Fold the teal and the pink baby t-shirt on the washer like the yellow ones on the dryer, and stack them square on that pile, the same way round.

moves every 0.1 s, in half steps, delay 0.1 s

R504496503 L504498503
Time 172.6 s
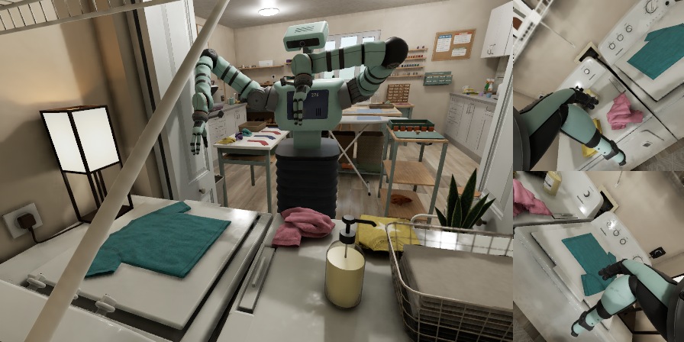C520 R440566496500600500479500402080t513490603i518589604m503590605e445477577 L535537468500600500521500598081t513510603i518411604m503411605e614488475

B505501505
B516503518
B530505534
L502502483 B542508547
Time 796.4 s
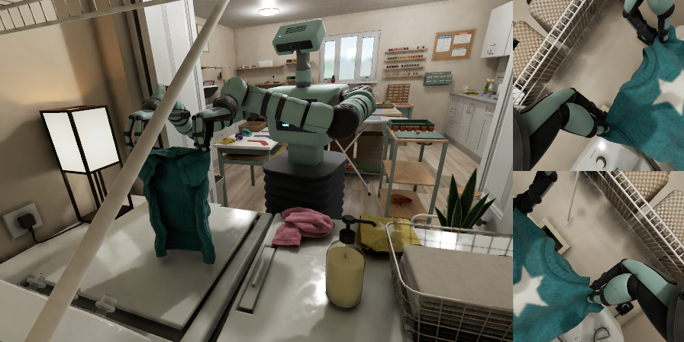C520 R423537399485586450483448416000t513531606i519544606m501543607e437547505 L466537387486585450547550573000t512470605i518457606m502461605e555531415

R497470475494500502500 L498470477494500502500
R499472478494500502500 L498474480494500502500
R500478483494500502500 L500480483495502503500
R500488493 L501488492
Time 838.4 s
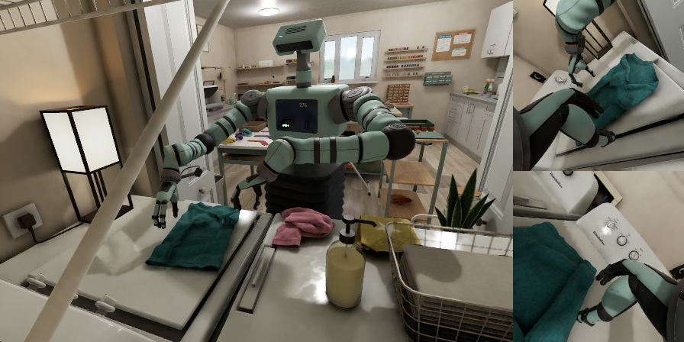C520 R428598414497599490479490403059t513503605i517575605m504575605e439566514 L488592415491600500600509502035t513485605i518437606m503437605e588545407

R511500561 L493498459500510500500
R512500565502498499500 L492500457498510501500
R511500568502498499500 L492500457498510501500
R510502566503496500500 L491500460498510501500
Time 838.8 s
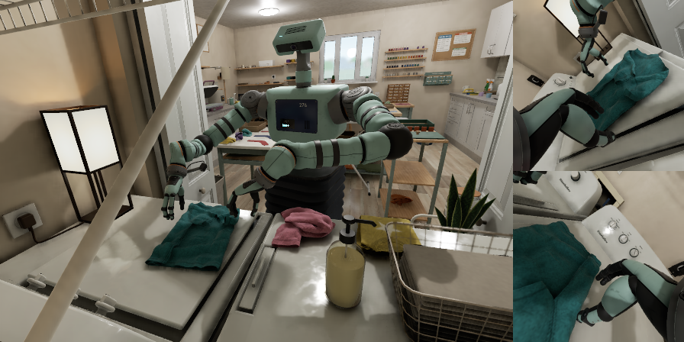C520 R430598427498600491480490402059t513503605i517575605m504575605e435569526 L486592405490600501599510494035t513485605i518437606m503437605e586544407

R510504559504496499500 L492500461498510501500
R508504550 L495500465500510500500
R506504540502498499500 L496500471500510500500
R505506528502496499500 L496500476500508503500
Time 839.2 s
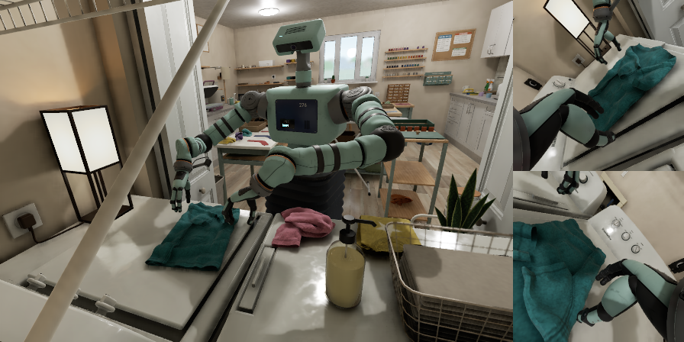C520 R432600440498600492483492402059t513503605i517575605m504575605e433571538 L484593396490600502599510486035t513485605i518437606m503437605e582546408

R505510518503498498500 L497502482498504501500
R504514512504498499500 L496500488500502500500
R503520508504498499500 L498500490
R502522506504498499500 L497500492
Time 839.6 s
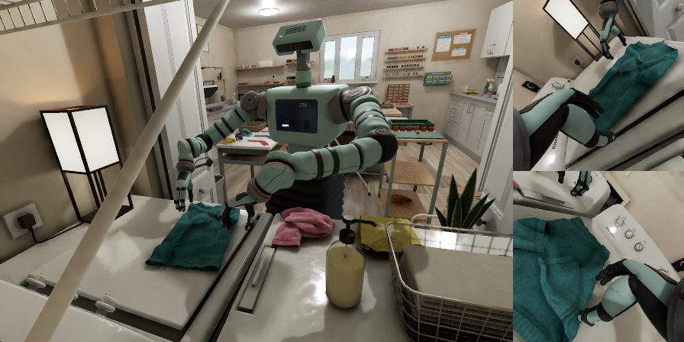C520 R433602444499600494484494401059t513503605i517575605m504575605e433571542 L483593392490599502598511482035t513485605i518437606m503437605e578548409

R503522505504500499500 L497500495
R502520503504500499500 L498500497
R501518502 L499500498
R503514500 L500498500
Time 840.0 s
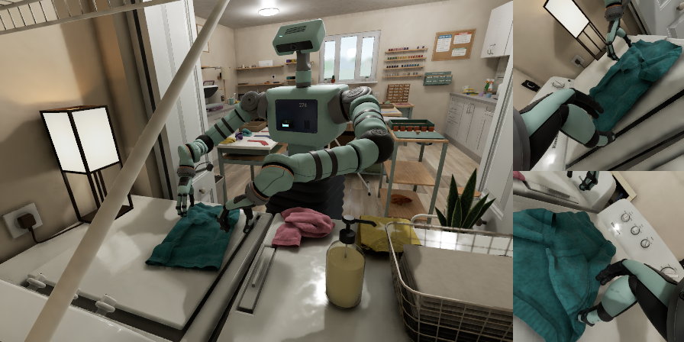C520 R433608445500600498485498401059t513503605i517575605m504575605e434573542 L482594390490599502598510482035t513485605i518437606m503437605e576548409

L500496500
hold
hold
hold
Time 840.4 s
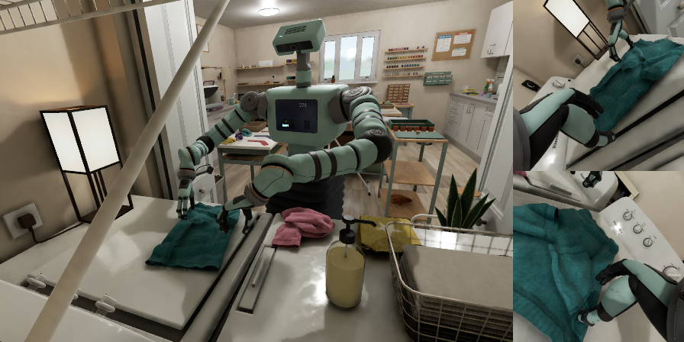C520 R433610445500600498485498401059t513503605i517575605m504575605e434574542 L481594390490599502598511482035t513485605i518437606m503437605e576548410

hold
hold
L504496502
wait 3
R501500502
R501502502
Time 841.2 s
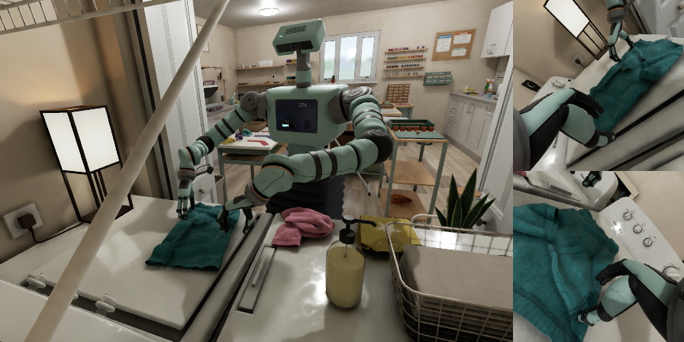C520 R433610445500600498485498401059t513503605i517575605m504575605e434574542 L481594390490599502598511482035t513485605i518437606m503437605e576548409

R501504502
R501504502
R504504502
R504504502
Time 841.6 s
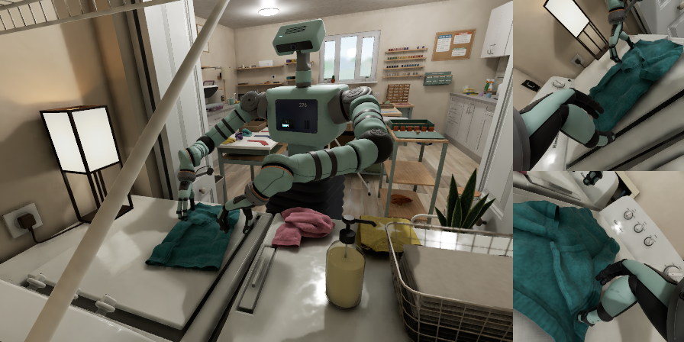C520 R433611445500600498485498401059t513503605i517575605m504575605e435574542 L481594390490599502598511482035t513485605i518437606m503437605e576548409

R501504502
hold
R501504502i501500500
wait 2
Rt501501500
R501492502
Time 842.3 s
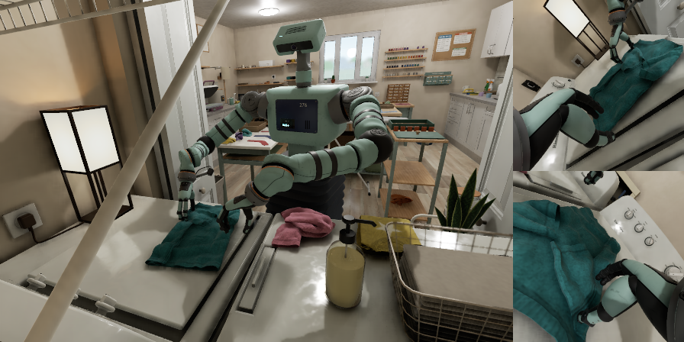C520 R433612445500600498485498401059t512503605i518575605m504575605e435574542 L482594390490599502598511482035t513485605i518437606m503437605e576548409

R501480502
R503470500
R504462502
R506462501500496500500
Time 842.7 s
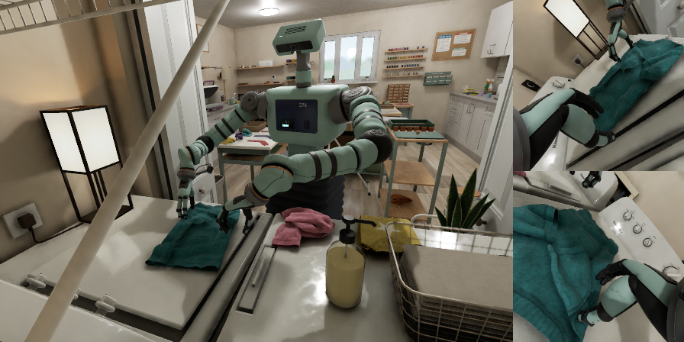C520 R433609445500600498485498401059t513504605i518575605m504575605e434573542 L481594390490599502598510482035t513485605i518437606m503437605e576548409

R510472500500492500500
R516480498497488500500
R524484496496484501500
R531486493496484501500
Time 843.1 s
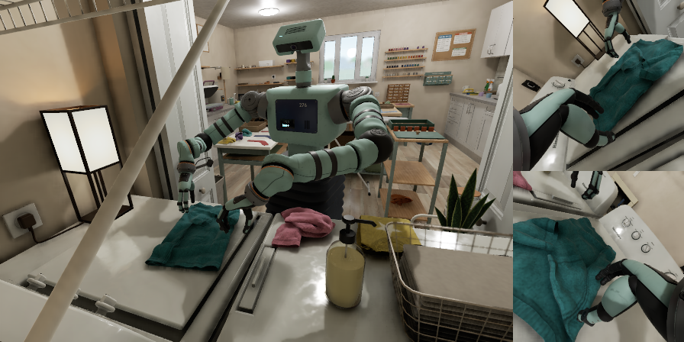C520 R435603445500600497491497400059t513504605i518575605m504575605e432570542 L482594390490599502598511482035t513485605i518437606m503437605e576548409

R539488490497484500500
R542488490497482500500
R545490491494482499500
R546494489494482499500
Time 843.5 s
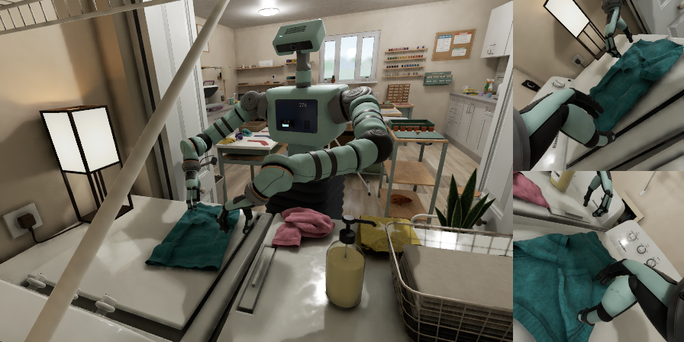C520 R443601442500600495503495400059t513504605i518575605m504575605e433570540 L481594390490599502598511482035t513485605i518437606m503437605e576548409

R543498492497482500500
R539498492500484500500
R536500492501484502500
R534506493503484500500
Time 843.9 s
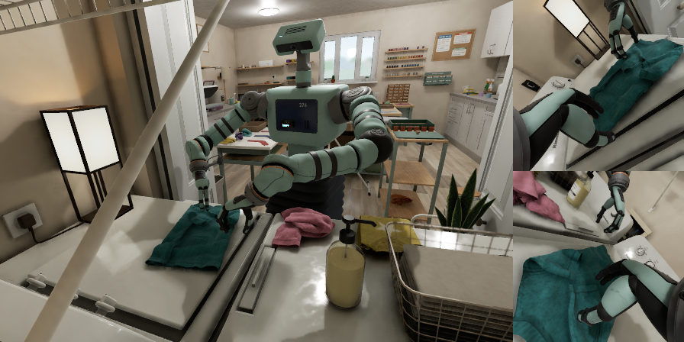C520 R452600440501600492516492402059t513504605i518575605m504575605e434571537 L481594390490599502598511482035t513485605i518437606m503437605e576548409

R531508493502486499500
R530508494502488499500
R528510495503488500500
R524510496501490502500
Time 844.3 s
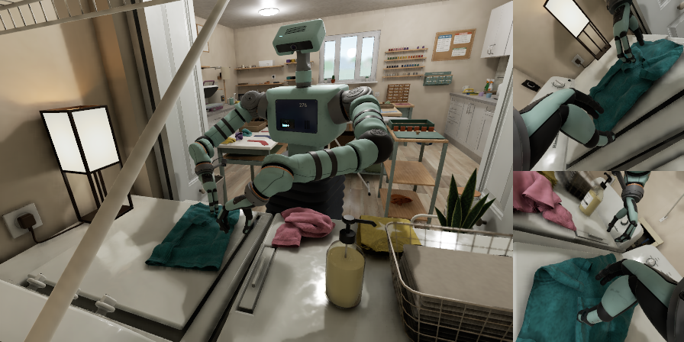C520 R459603438502600494527494404059t513504605i518575605m504575605e435572533 L481594390490599502598511482035t513485605i518437606m503437605e576548409

R520508498500492500500
R516506498500494500500
R507502500500496500500
hold
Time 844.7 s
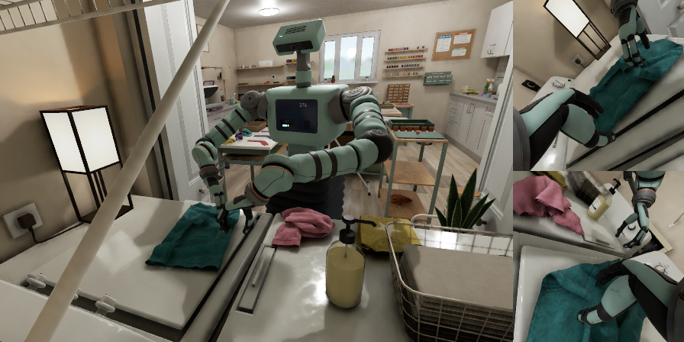C520 R463605437502600495533495406059t513504605i518575605m504575605e437573531 L482594390490599502598511482035t513485605i518437606m503437605e576548409

hold
R502496503t500504500i500496500m500496500
R505496504500498500500t500510500i500491500m500490500
R506498505t500512500i500488500m500488500
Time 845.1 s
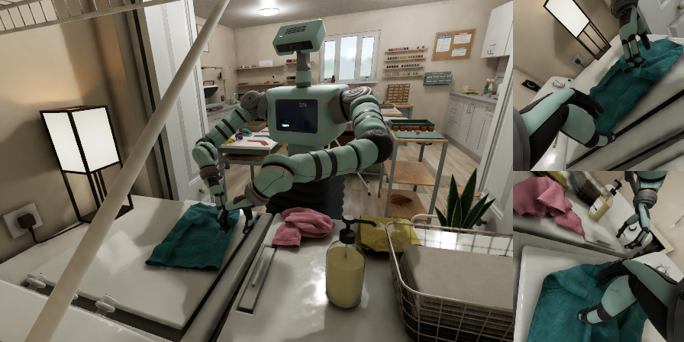C520 R463605437502600495534495406054t513506605i518573605m504573605e437573531 L481594390490599502598511482035t513485605i518437606m503437605e576548409

R506498505500498500500t500511500i500489500m500489500
R505498504500496500500t500503500i499498500m500499500
R505498504t500510498i499494499m500497499
R508498504500496500500t500502500i500497500m500498500
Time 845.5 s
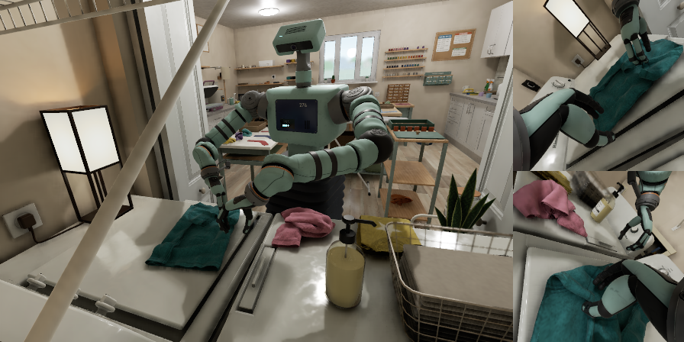C520 R464605438502600495537495407034t513516605i518563606m504563605e437573531 L482594390490599502598511482035t513485605i518437606m503437605e576548409

R508498504t500504499i500495499
R506498505500496500500t501511497i500491498m500494499
R506498505t500499500i500501500m500499500
R505500504498498501500
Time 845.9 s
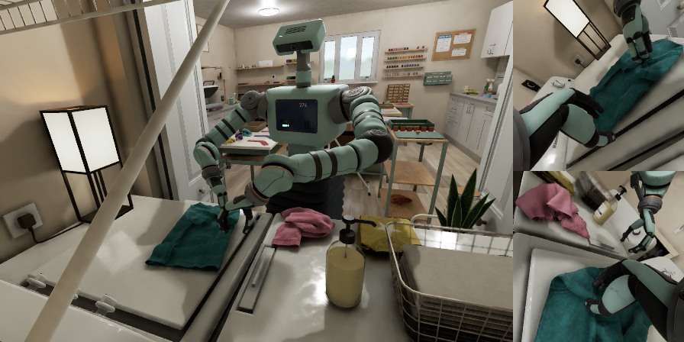C520 R466606438502600495539495408018t514525603i518555604m504558605e437573531 L482594390490599502598511482035t513485605i518437606m503437605e576548409

R504504502
R504508502500498500500
R502510503
R502512503
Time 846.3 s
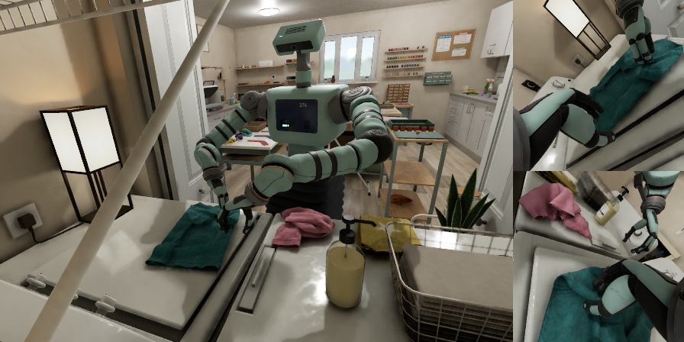C520 R466607438502600495540495409027t513520604i518560605m504559605e437574531 L482594390490599502598511482035t513485605i518437606m503437605e576548409

R502512503
R504510502e510512500
R504508502
hold
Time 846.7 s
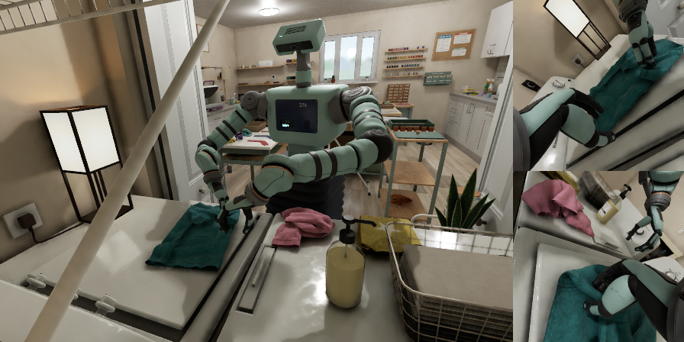C520 R466610439502600495540495409027t513519604i518560605m504559605e438576532 L481594390490599502598511482035t513485605i518437606m503437605e576548409

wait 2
Rt500504500i500496500m500495500
hold
Ri500496500m500495500
R501498502t500503500i500496500m500495500
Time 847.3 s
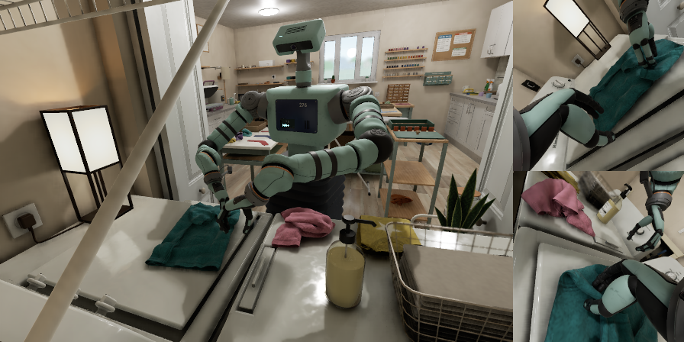C520 R466611439502600495540495409022t513522604i518557605m504556605e439577532 L481594390490599502598511482035t513485605i518437606m503437605e576548409

Rt500503500i500496500m500495500
Ri500496500m500495500
Rt500503500i500495500m500495500
Rt500503500i500495500m500495500
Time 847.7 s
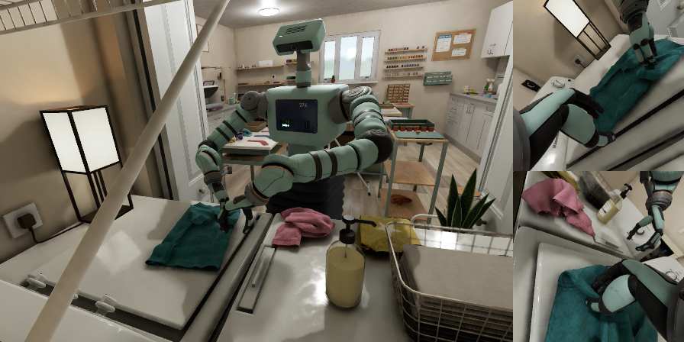C520 R466611439502600495540495409014t513525604i518552605m504550605e439577532 L482594390490599502598511482035t513485605i518437606m503437605e576548409

Rt500503500i500495500m500495500
Rt499503500i500495500m500495500
Rt499503500i500495500m500495500
Rt500504501i500495500m500494500
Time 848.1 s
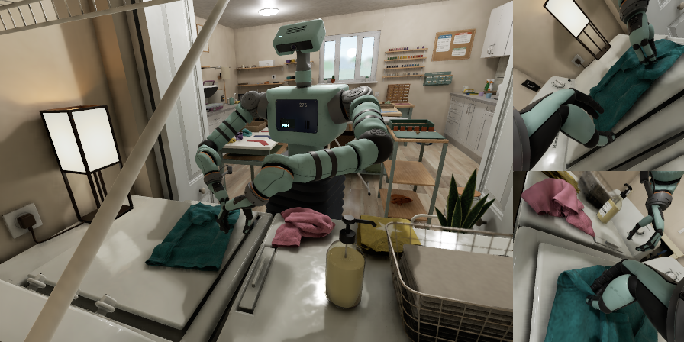C520 R466611439502600495540495409005t513528604i518547605m504544606e439577532 L482594390490599502598511482035t513485605i518437606m503437605e576548409

Rt500504500i500494499
Rt500505500i500494498m500496499
Rt500507499
Rt501506498
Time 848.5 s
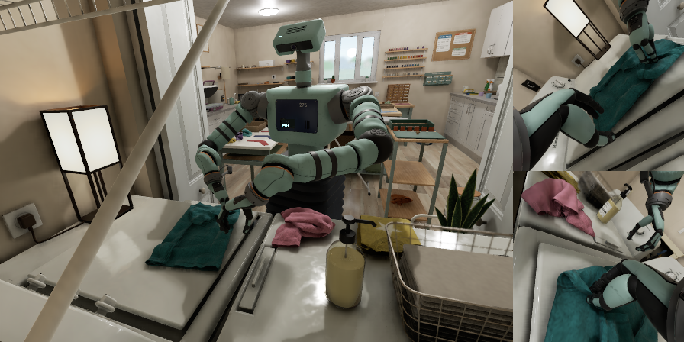C520 R466611439502600495540495409000t512530605i518542605m503541607e439577532 L482594390490599502598511482035t513485605i518437606m503437605e576548409

Rt502514495i499492497m500494497
Rt502520491i498487494m501491495
Rt502522491i498486494
hold
hold
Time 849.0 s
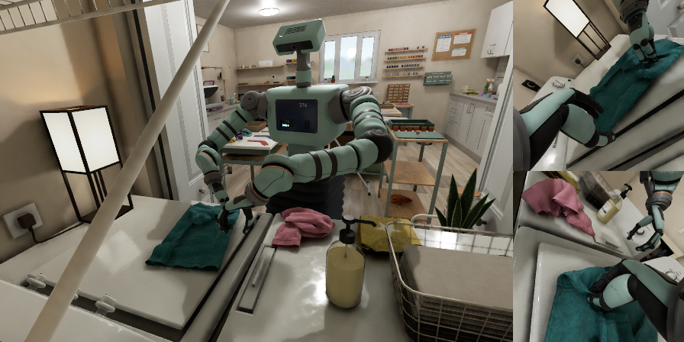C520 R466611439502600495540495409000t512531605i517541605m503539606e439577532 L482594390490599502598511482035t513485605i518437606m503437605e576548409

hold
Ri500487494
hold
hold
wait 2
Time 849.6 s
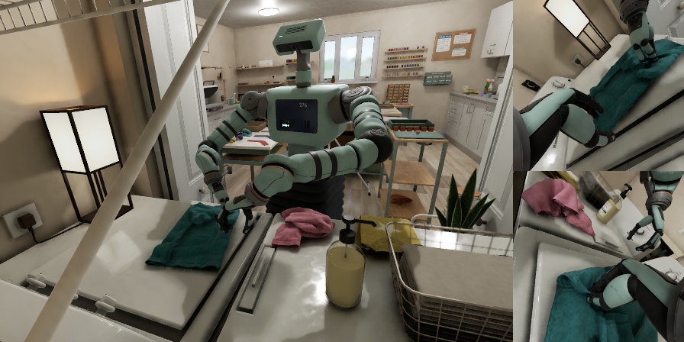C520 R466611439502600495540495409000t513531605i518541605m503539606e439577532 L482594390490599502598511482035t513485605i518437606m503437605e576548409

hold
hold
Rt502522491
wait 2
R500488503500502500500
R500478503
R501470502500504500500
R500468503498504501500
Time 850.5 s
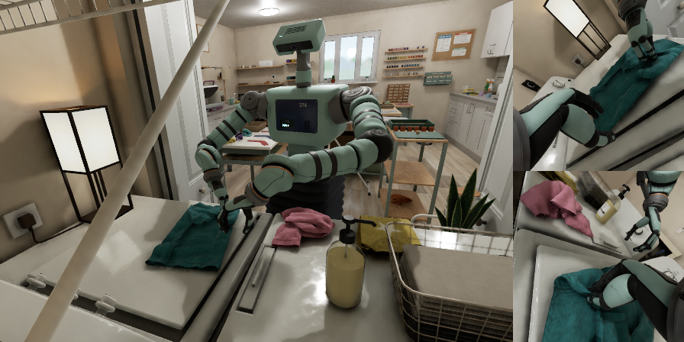C520 R466608439502600495539495408000t513531605i518541605m503539606e438576532 L482594390490599502598511482035t513485605i518437606m503437605e576548409

R499468506497504500500
R497468507499504498500
R496472505499504498500
R493478505497506500500
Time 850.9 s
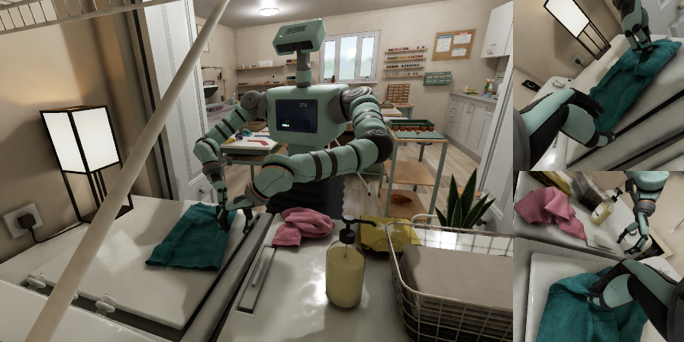C520 R466602440502600494536494407000t513531605i518541605m503539606e436573532 L482594390490599502598511482035t513485605i518437606m503437605e576548409

R486480508497508500500
R479482512497510500500
R473484514497510500500
R468488513497510500500
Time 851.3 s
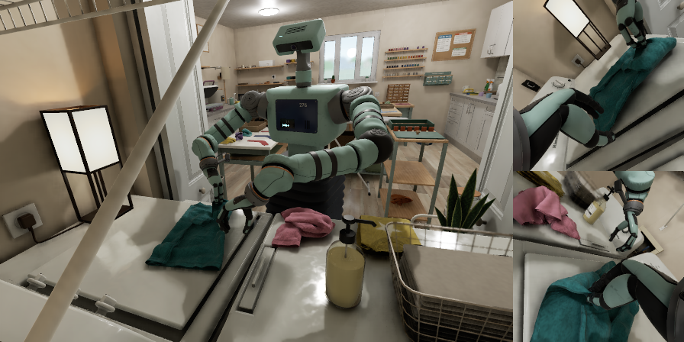C520 R462598441502600492530491405000t513531605i518541605m503539606e434572535 L482594390490599502598511482035t513485605i518437606m503437605e576548409

R466490514497510500500
R465492513497510500500
R468496510497510500500
R471500511498510501500
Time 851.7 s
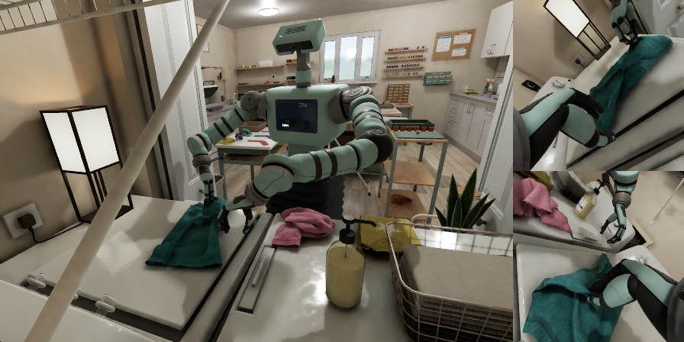C520 R454597443502599489523489403000t513531605i518541605m503539606e432570540 L481594390490599502598511482035t513485605i518437606m503437605e576548409

R475502510498508501500e502508513
R475504510497508500500
R477506509499508498500
R479506508498508501500
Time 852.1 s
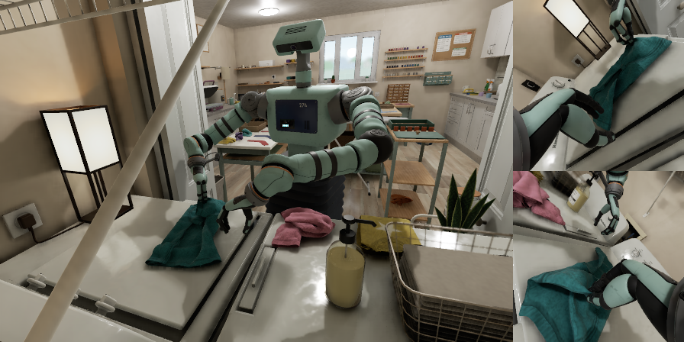C520 R448598445502599488516488402000t513531605i518541605m503539606e432571544 L481594390490599502598511482035t513485605i518437606m503437605e576548409

R480506507498508501500
R482506505498506501500
R485506506498506501500
R489506505
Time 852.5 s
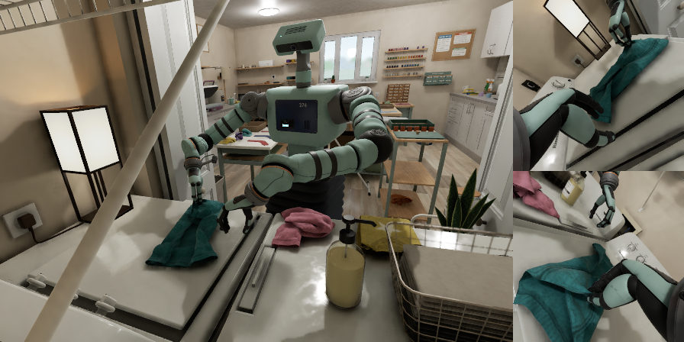C520 R443600446501599487511487402000t513531605i518541605m503539606e433572547 L481594390490599502598511482035t513485605i518437606m503437605e576548409

R495502503499502498500
R498498501
hold
hold
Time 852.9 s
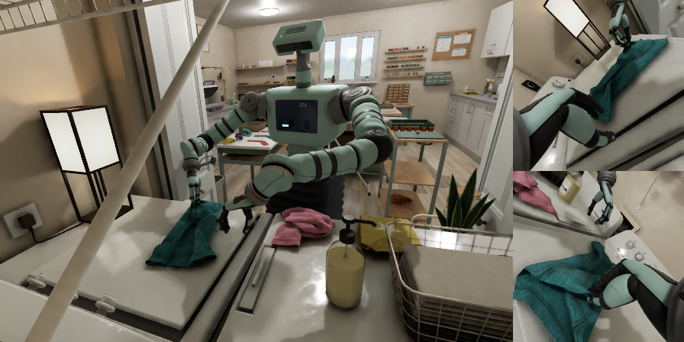C520 R441601447501599486509486401000t513531605i518541605m503539606e433572548 L481594390490599502598511482035t513485605i518437606m503437605e576548409

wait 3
R504496502
hold
R503498500
hold
hold
R501498502 L493498500498496501500t500498500i500502500
